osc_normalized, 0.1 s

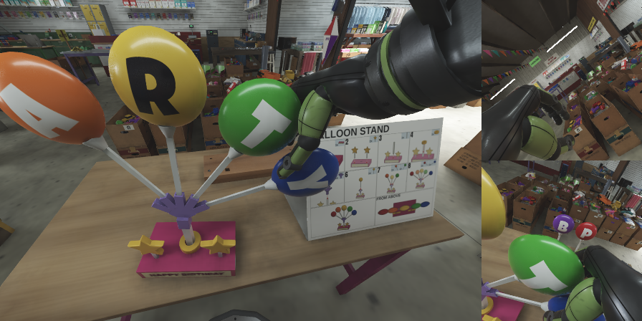R 308 -33 323, 6 35 -94, 99 9 9, 60, tips 15 6 124, 21 81 125, 3 82 126, -12 79 122, -28 96 107. L 519 583 283, 63 14 -76, -75 -16 -65, 22, tips 16 -28 125, 24 -65 126, 6 -66 125, -10 -40 66, -21 -39 60. Base. Camera 105 8 462, 78 6 -63, 8 -100 0

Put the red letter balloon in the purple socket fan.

[0.002, -0.006, 0.015, 0.000, 0.000, 0.000, -0.18, 0.000, 0.000, 0.000, 0.000, 0.000, 0.000, 0.000, 0.000, 0.000, 0.000, 0.000, 0.000, 0.000, -0.011, 0.000, 0.000, 0.000, 0.000, 0.000, 0.000, 0.000, 0.54, 0.000, 0.000, 0.000, 0.000, 0.000, 0.000, 0.000, 0.000, 0.000, 0.000, 0.000, 0.000, 0.000, 0.000, 0.000, 0.000, 0.000, 0.000]
